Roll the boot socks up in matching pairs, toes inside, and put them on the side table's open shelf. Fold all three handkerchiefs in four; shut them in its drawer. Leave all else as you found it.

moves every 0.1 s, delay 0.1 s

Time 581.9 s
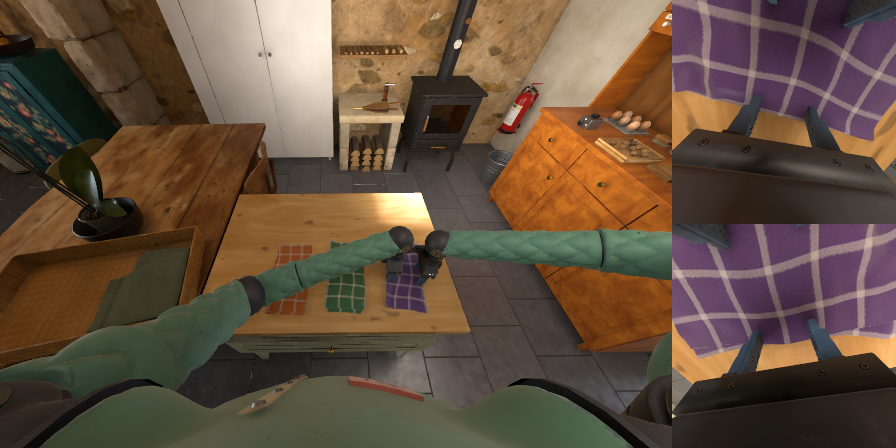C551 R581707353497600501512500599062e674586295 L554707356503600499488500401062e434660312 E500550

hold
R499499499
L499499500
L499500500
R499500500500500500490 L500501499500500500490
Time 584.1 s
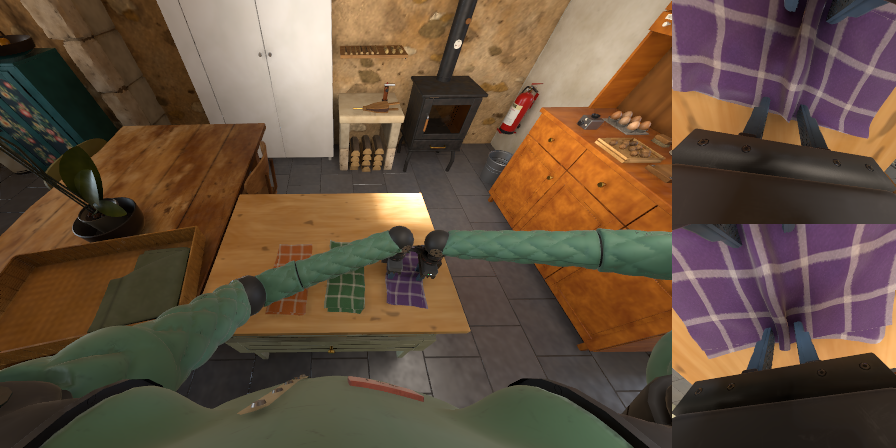C551 R581707353497600500512500599029e674586295 L554707357503600499488500401029e434660312 E500550

hold
L499502499
R499500498500500500492 L499502499501500500492
hold
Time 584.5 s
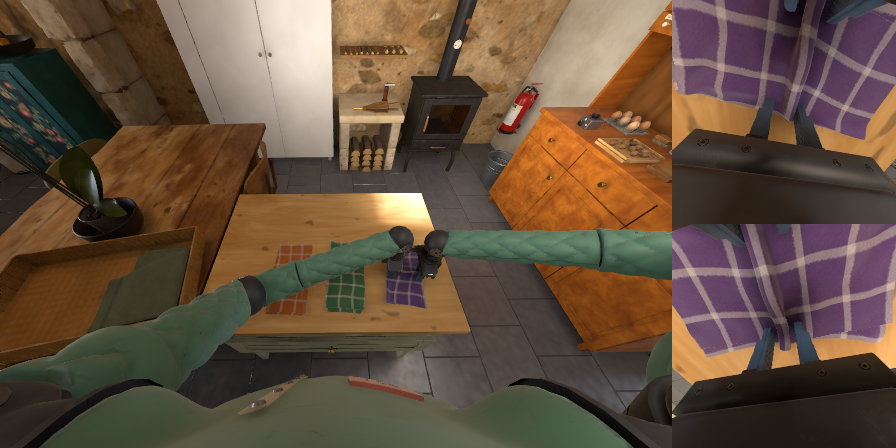C550 R581707353497600500512500599029e674586295 L554707357503600500488500401022e435660312 E500550

R499501499 L499501499
hold
R500501498500500500492 L499501499500499499492
hold
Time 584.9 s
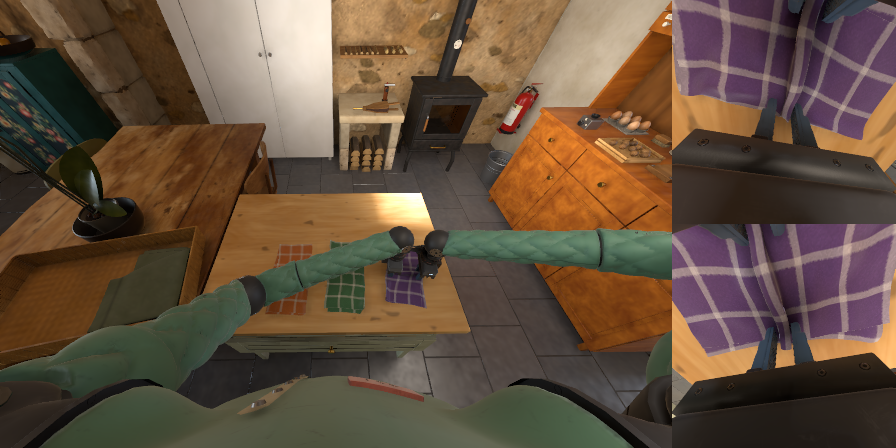C551 R581707353497600500512500599014e674586295 L554707357504600500488500401014e434660312 E500550

L499502500500500500500
hold
R499501498500500500494 L499501499500500500494
hold
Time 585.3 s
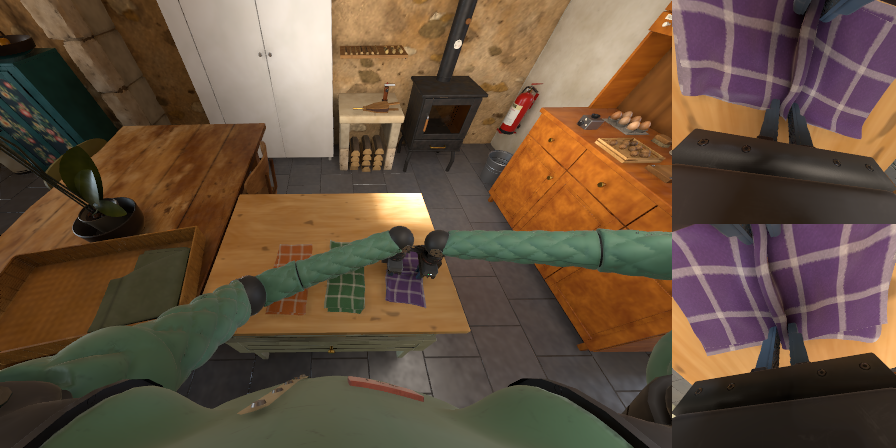C550 R581707353497600501512500599011e674586295 L555707357503600500488500401010e435660312 E500550

hold
L499502499
R499501499500500500494 L499502499500500500495
hold
R500500498500500500495
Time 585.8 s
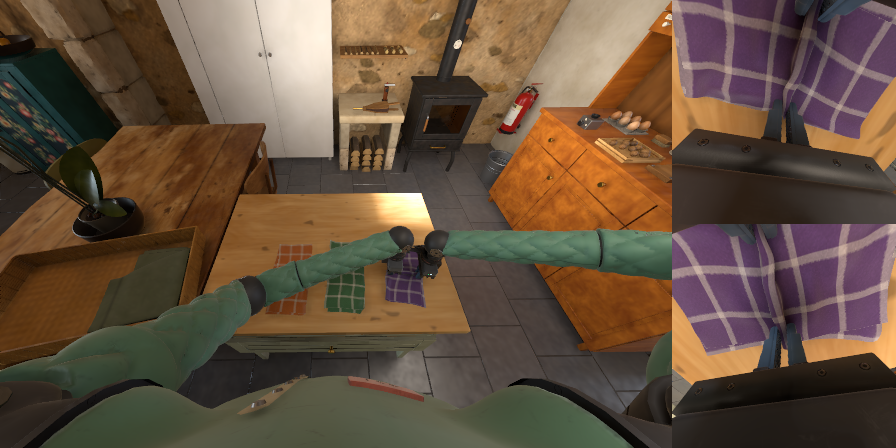C550 R581707353497600501512500599010e674586295 L555707357503600499488500401008e435660312 E500550

R500501498500500500495 L498501499
R499501499500500500495
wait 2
R499498499 L499499500
R499495499 L499496500
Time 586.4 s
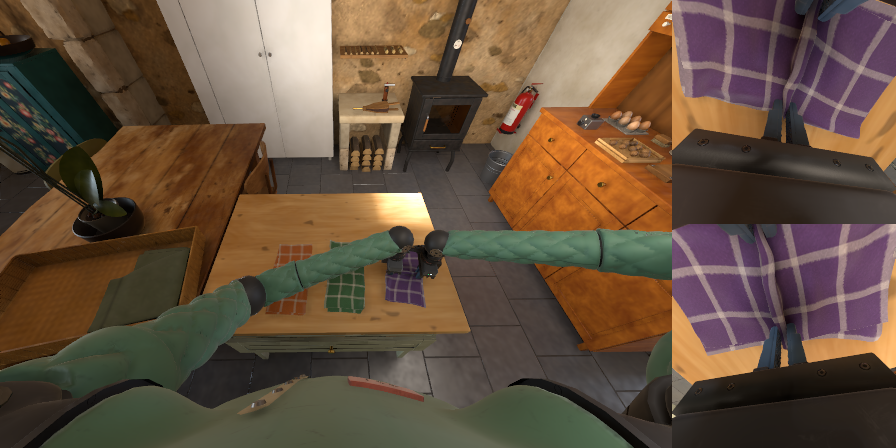C550 R581707353497600501512500599010e674586295 L554707357503600499488500401007e434660312 E500550

R500490499 L498492499
R500484499 L499484498501501500500
R499479499 L499478499
R499476499500500500500 L499476499
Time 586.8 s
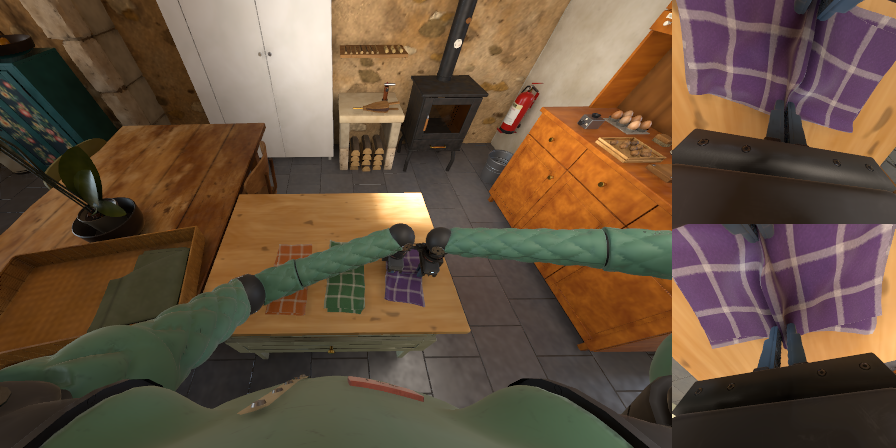C551 R581701353497600501512500599010e675584293 L554701356504600500487501401003e434659313 E500550

R500475500 L498476499
R500475501500499500500 L499476500500499500500
R499475501 L499476501
R499476502500499500500 L499475501500499500500
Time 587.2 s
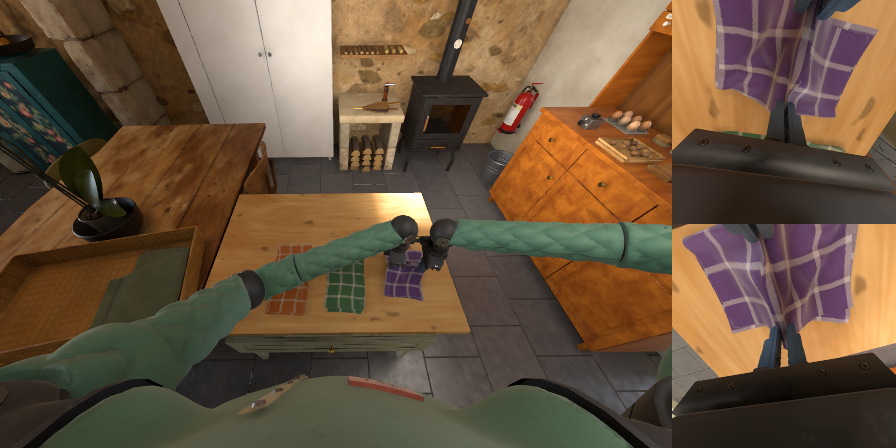C551 R581691353496600501512500599010e677580291 L554691357504600500488501401003e434657316 E500550

R499476503500498500500e502488502 L499475501500498500500
R500475504500497500500 L498476501500497500500
R500476504500497500500 L498477502500497500500
R499477504499497500500 L499476503500497500500e503487516
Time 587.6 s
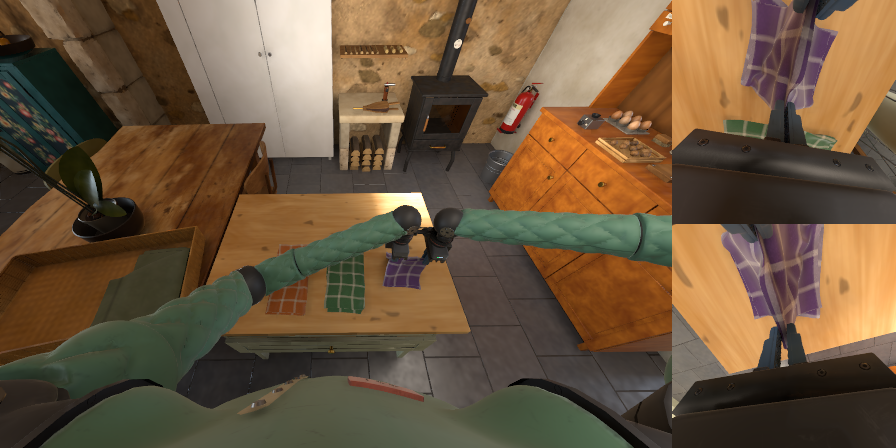C551 R581682355496600501508500600010e678576291 L554682357504600500491501400003e435656317 E500550

R499477506500497500500 L499477503500497500500e499479524
R499477508500497500500 L498478504500497500500e497475526
R500480507500497499500 L499480503500497500500e498475525
R500482506500497499500 L499482502500497500500e498475523
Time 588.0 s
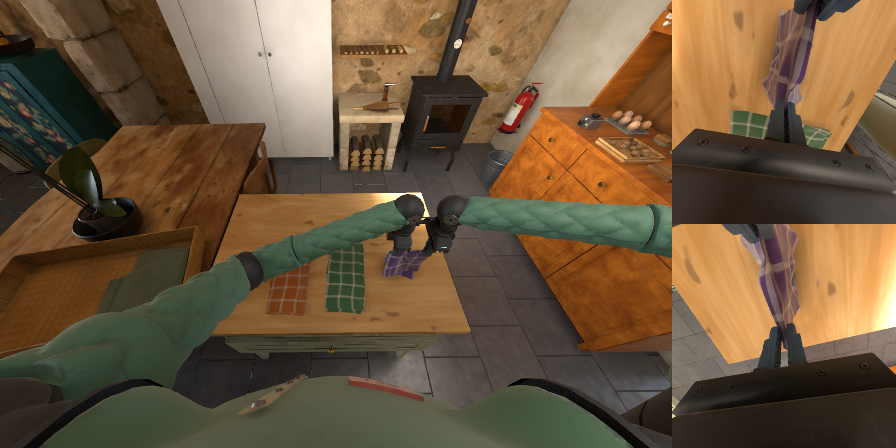C551 R581672359496600500503500600010e679571291 L554672359504600501497501400003e433646328 E500550

R499488503500498500500 L498488501e499481518
R499491501500498500500 L498491501500498500500e500485514
Le502492508
R500497500
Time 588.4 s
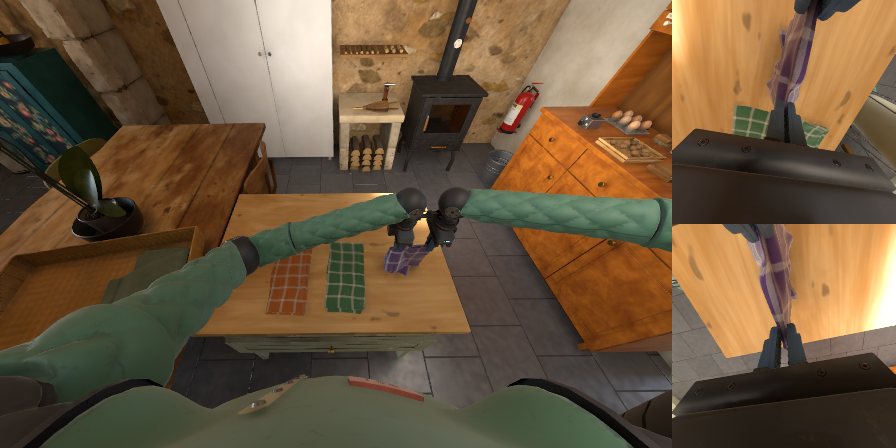C551 R581669360496600500501500600010e679570291 L554669360504600501499501400003e431640333 E500550

hold
hold
hold
hold
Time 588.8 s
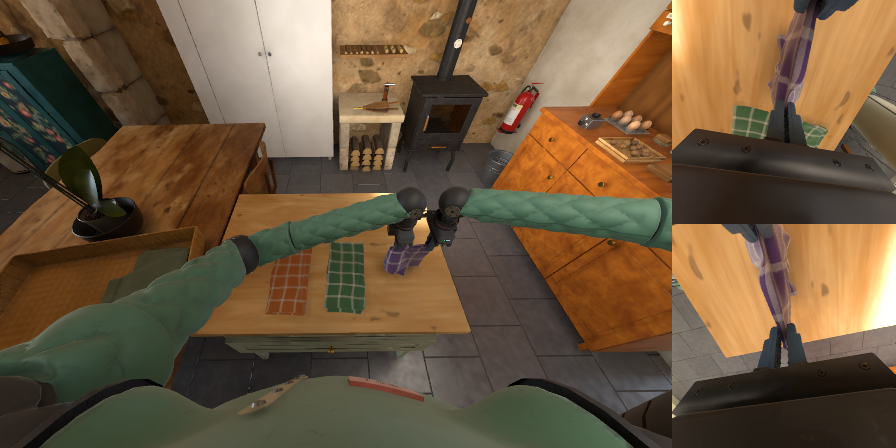C551 R581669360496600500501500600010e679570291 L554669360504600501499501400003e431640333 E500550

hold
hold
hold
hold
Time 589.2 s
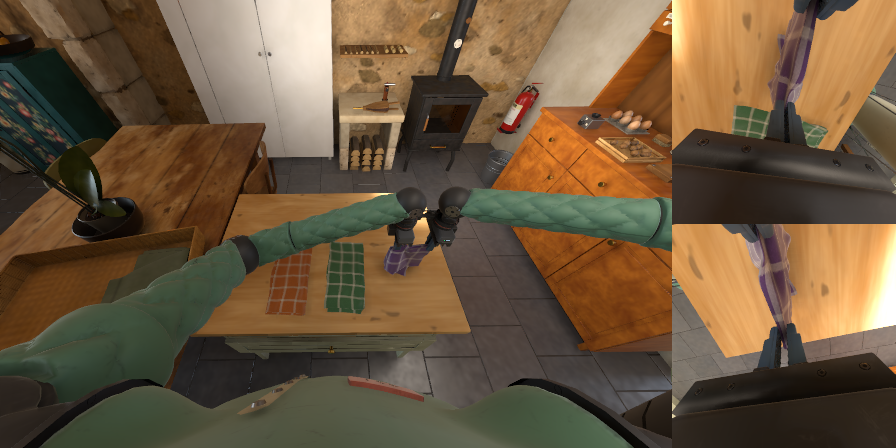C551 R581669360496600500501500600010e679570291 L554669360504600501499501400003e431640333 E500550

hold
hold
hold
R499498498500502500500 L499497499500502501500
R498496496500503500500 L499496499500504501500
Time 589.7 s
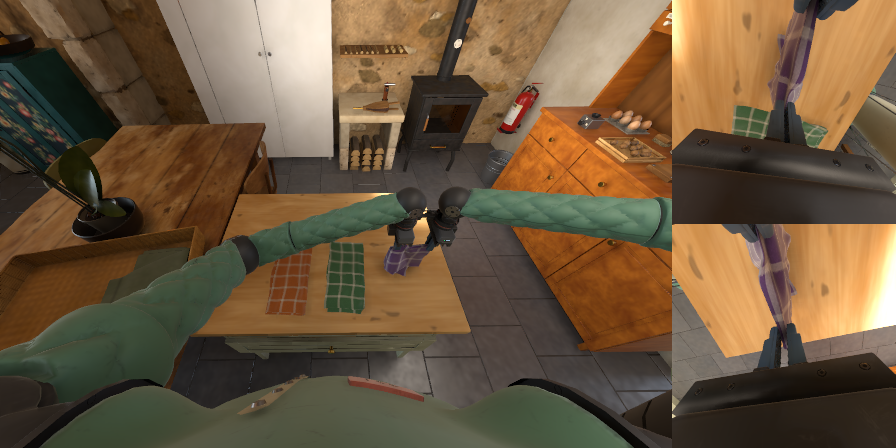C551 R581669360496600500501500600010e679570291 L554669360504600501499501400003e431640333 E500550

R497494493501506501500 L498493499500506501500
R496493491501509502500 L498491500500508501500e500482514
R495491489500512502500 L498489500500511502500e499471522
R495490488500513502500 L497488500500514502500e500473520
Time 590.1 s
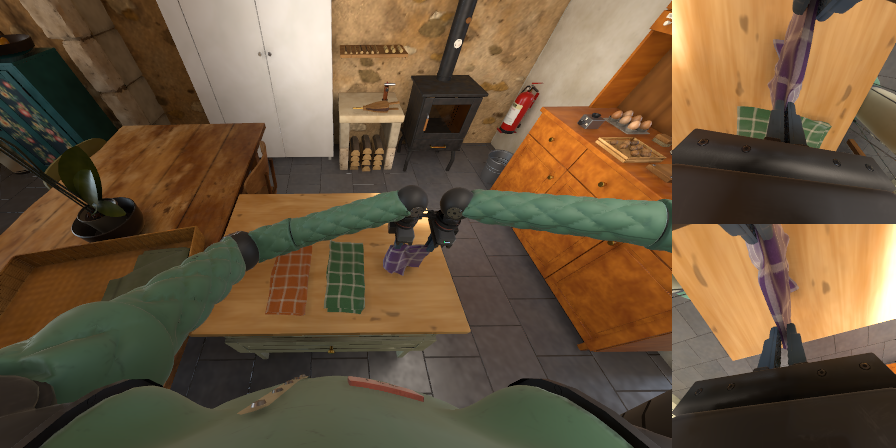C551 R580667358495600501509499600010e680570288 L554667360503600500491501400003e431636336 E500550

R494490487501514502500 L497487500500514502500
R494490487501514503500 L498487500500514502500
R494491488501514503500 L498487500500514502500
R493492490501513503500 L498488500501514503500e504475516
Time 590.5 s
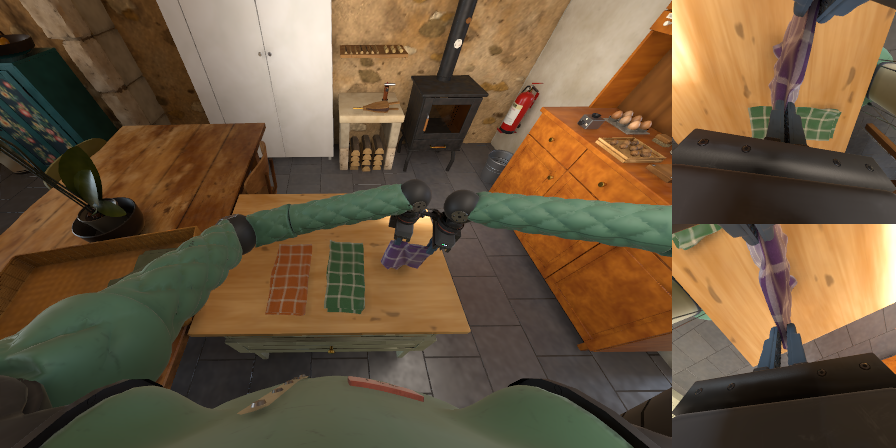C551 R578663352491600504532499595010e683569283 L553662361499600500468500405003e430626344 E500550

R492493491502513504500 L498489502502513504500e503465521
R491494492502513504500 L497489503502513504500e504469518
R490495493503512505500 L497490502503513504500
R489496493504512505500 L497490502503512505500
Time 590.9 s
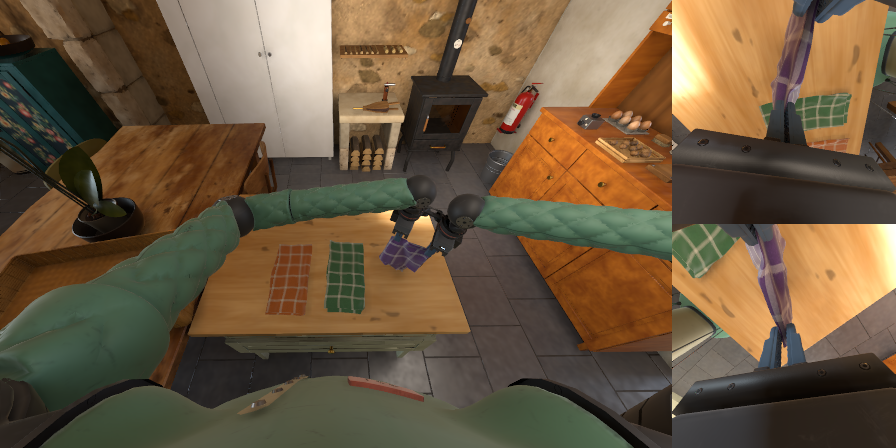C551 R576661349487599508548499587009e684569281 L553658362494600503452500412003e430615350 E500550

R489497494505512505500 L497491503504512505500
R489497495505512506500 L497490504504512505500e507472513
R489498495504512506500 L496491503504512505500e506463516
R489497495504512506500 L496491504504512505500e507469513
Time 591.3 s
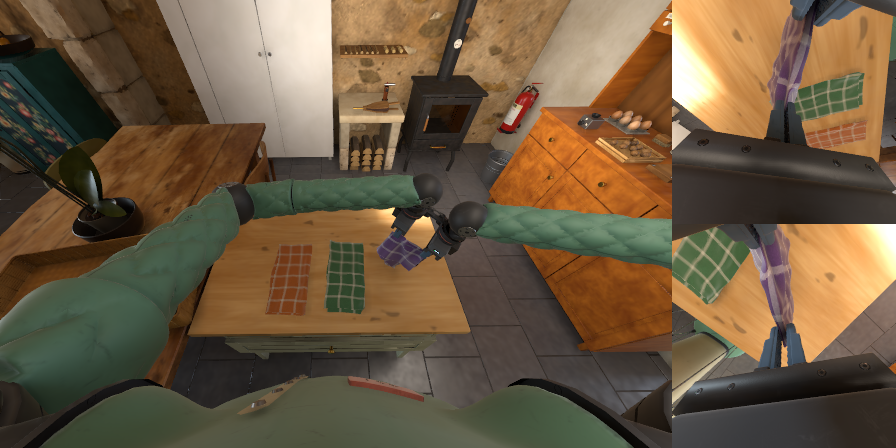C551 R571660348482597517564498577009e685571277 L552655363489599510436501423003e432606354 E500550

R489498497505512506500 L497492504505512505500e507479509
R488499499506512505500 L497492504506512505500
R488499500507511505500 L497491504506511505500
R488500501508510505500 L497492504507510505500
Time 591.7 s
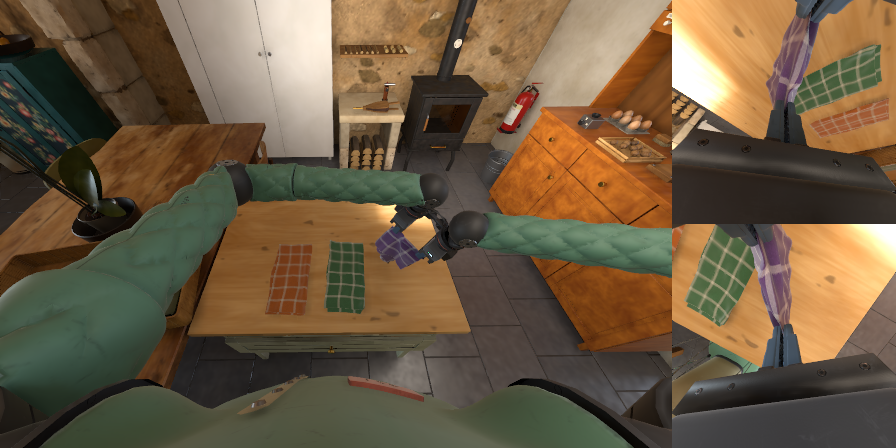C551 R567660347478593528577499564002e685573275 L551651366484597520423501436003e433595359 E500550

R489500503509510505500 L498493504508510505500
R489501504509510505500 L498493505509510505500
R489502505509510505500e496510505 L498492505509510505500
R489502506509509505500 L498493505509510505500
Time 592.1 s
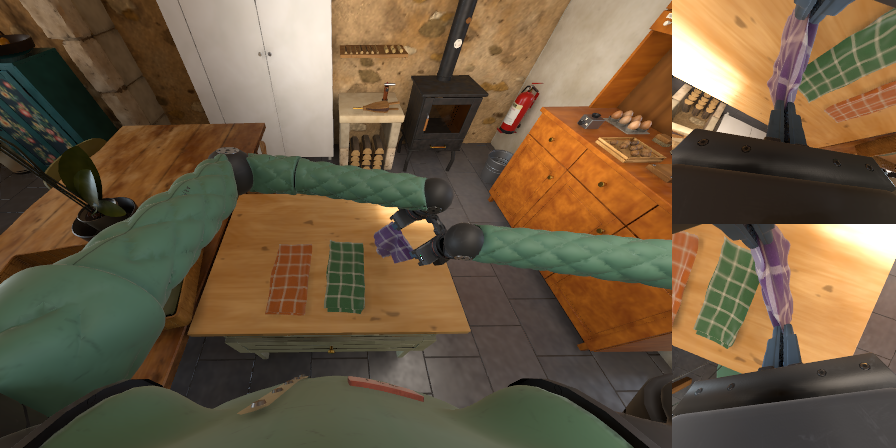C551 R562661349477586544587498550002e684578276 L550649368480591536413501450003e436585362 E500550

R489501506510509505500 L498493505509510504500
R488501505510510505500 L497493505510510504500
R489500505510510504500 L498492505510509504500
R490501506510509504500 L498493505510509504500
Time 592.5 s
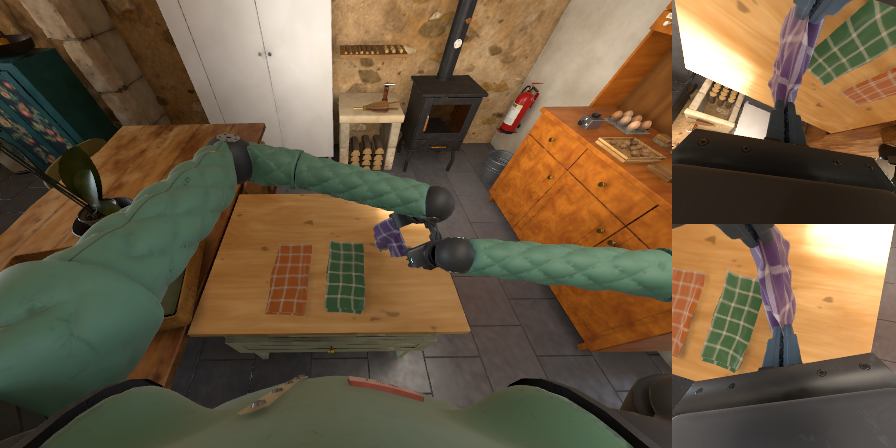C551 R558662352478578559593499537002e682585277 L550646371481584551407501463003e437578363 E500550

R490501508511509504500 L498493505510509504500
R491501509511509503500 L499493505511509504500
R492501510511508503500 L499492504511509503500
R493501511512508503500 L499493504511508502500
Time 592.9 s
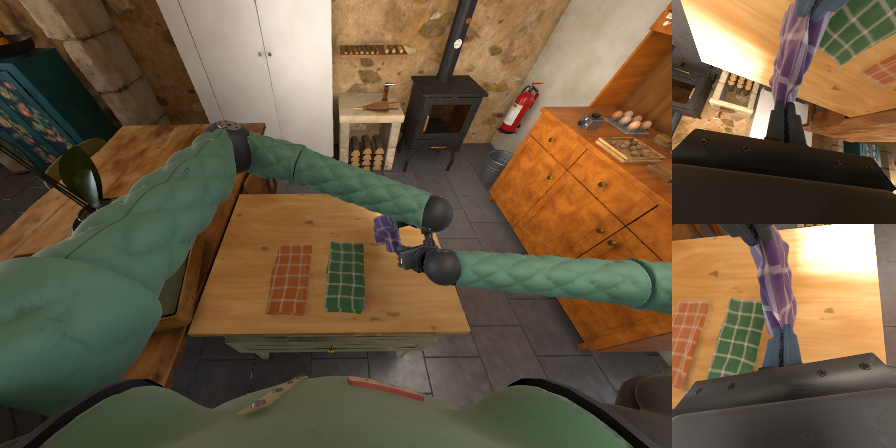C551 R554663356483566573597499524002e678595279 L550644374484574566403501476003e439571365 E500550

R493500512512508502500 L499493505512507502500
R493500512512507501500e487521509 L499494504512507502500
R494500512512507501500e487520509 L499493504512507502500
R494500513513507502500e486521507 L498493504513507502500
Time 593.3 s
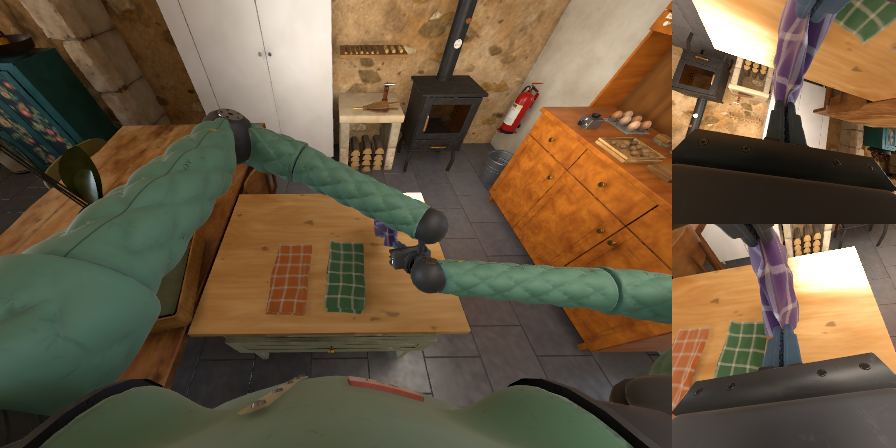C551 R552663362490552585599499513002e673605282 L549642376491561579401501487003e441566365 E500550

R494500512513506502500e487520506 L499494503513507502500
R496499513513506501500 L500493503513506501500
R497498513514505500500 L500493502513505501500
R498497513514504500500 L500493502513504500500
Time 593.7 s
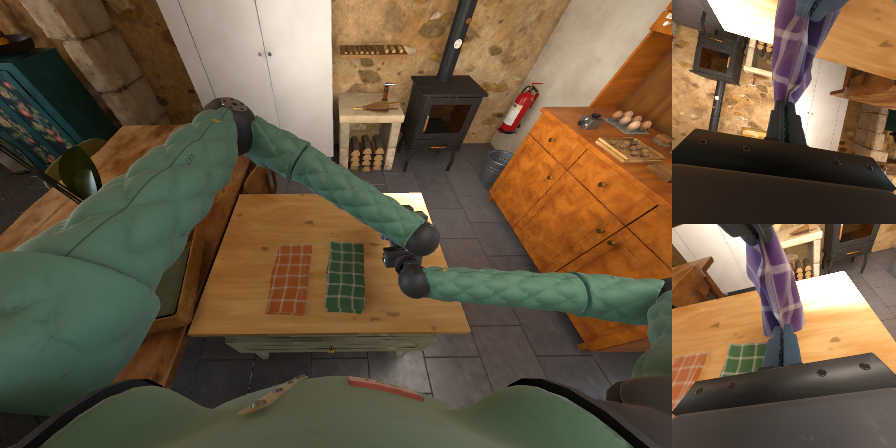C551 R550664368497535594600500503002e668613284 L550639378497544590400500497003e444561366 E500550

R499498513514504500500 L500493502514504500500e508504499
R498497513514504500500 L499493502514503500500e507506499
R498497512513503500500 L499494502513503500500
R499498510510502500500 L499495501511503500500
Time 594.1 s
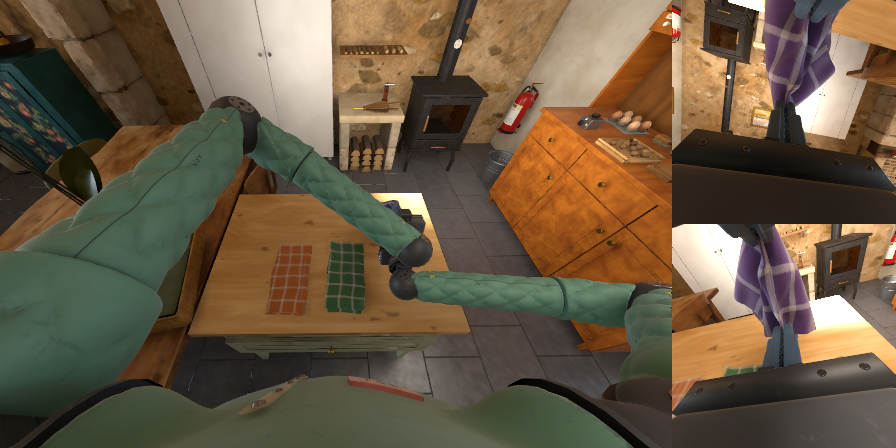C551 R550664374503515599600500497002e663620286 L550638379502526597400500502003e447561366 E500550

R499498507507501500500 L500496500507502500500
R499498503505501500500 L500497499504501500500
L499497499502500500500
hold
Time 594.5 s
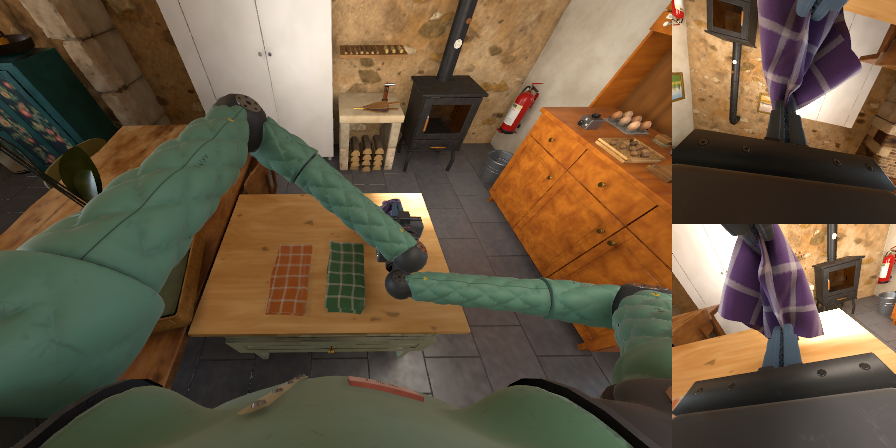C551 R550663377504505600600500496002e661622286 L550637380505516599400500505003e449561365 E500550

R499498499
hold
hold
hold
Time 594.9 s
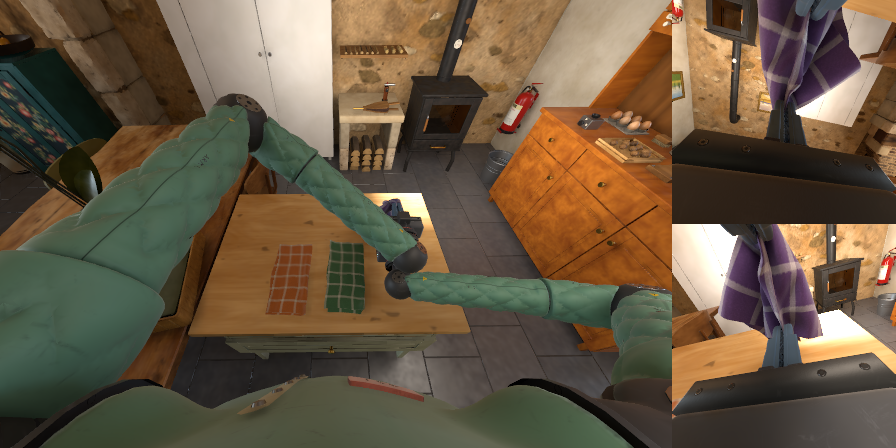C551 R550663377505505600600500495002e661622286 L550637380504516599400500505003e449561365 E500550

hold
hold
hold
hold
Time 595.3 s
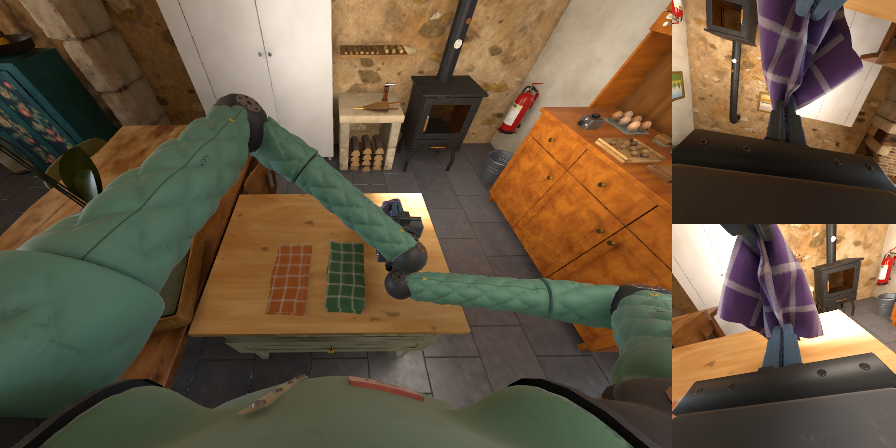C551 R550663377505505600600500495002e661622286 L550637380504516599400500505003e449561365 E500550

hold
hold
hold
hold
hold
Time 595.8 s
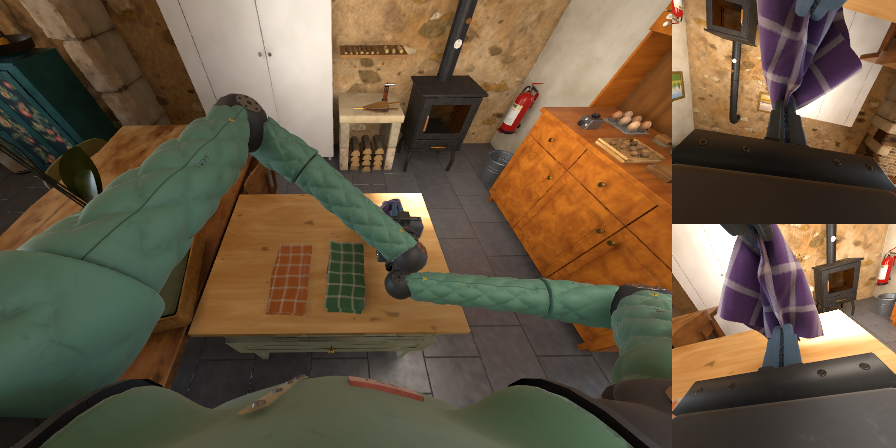C551 R550663377505505600600500495002e661622286 L550637380504516599400500505003e449561365 E500550

hold
R500499499500500500505
R501499500500500500520
R503499500
R504498501500500500526
R505498501e503494502
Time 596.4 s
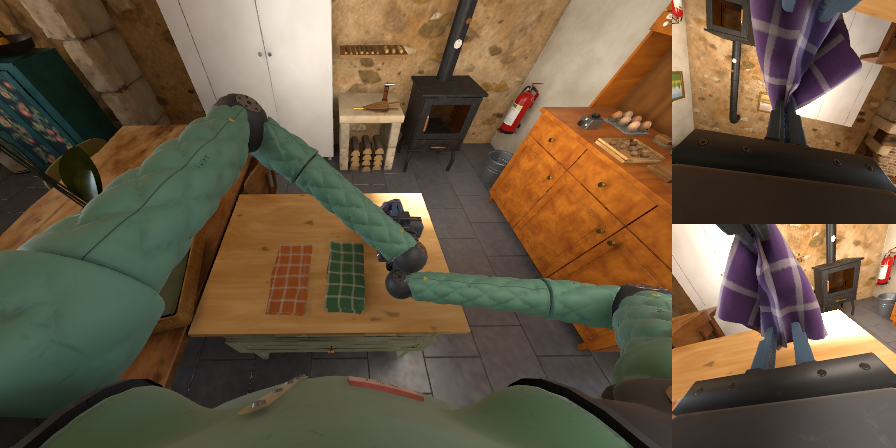C551 R551663377505505600600500495033e662621285 L550637380504516599400500505003e449561365 E500550

R506498501500500500521e504493502
R506498501
R505499500500500499505
R503499500
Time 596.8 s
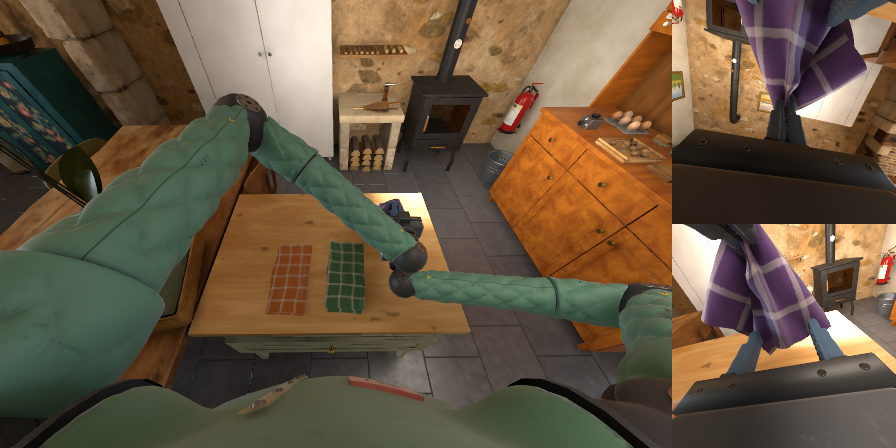C551 R554663378505505600600500495065e664619285 L550636380504516599400500505003e449560365 E500550

R501498499
R500498499
hold
hold
